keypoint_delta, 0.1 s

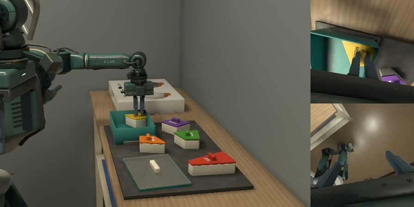R -243 268 771, 0 100 0, -14 0 -99, 110. L -62 527 1788, 1 100 0, 98 -1 19, 11. Base. Camera 603, 0 26 96, 100 0 0

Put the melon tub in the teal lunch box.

R500500500 L500503499489500498511500502 B500500500
